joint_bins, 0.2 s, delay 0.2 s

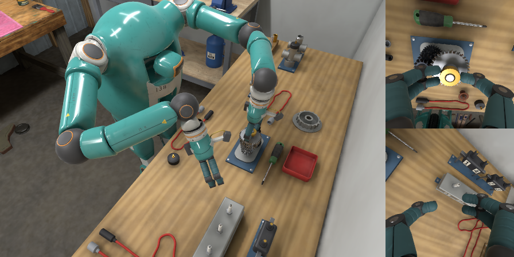R joints 67 61 -41 107 61 -90 98, 555 -243 172, 49 -1 -87, 61 -71 35, 42, tips 0 -30 129, 12 29 131, -12 29 131. L joints 93 26 -66 66 -95 95 -21, 532 9 121, 0 0 -100, 19 -98 0, 32, tips 0 26 129, 12 -23 130, -12 -24 131. Torso joints 482. Base. Camera 753 -599 818, -42 53 -74, 78 63 0

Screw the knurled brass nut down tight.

128 128 128 128 128 128 128 84 128 128 128 128 128 128 128 128 128 128 128 128 128 128 128 130 64 128 128 128 128 128 128 128 128 128 128 128 128 128
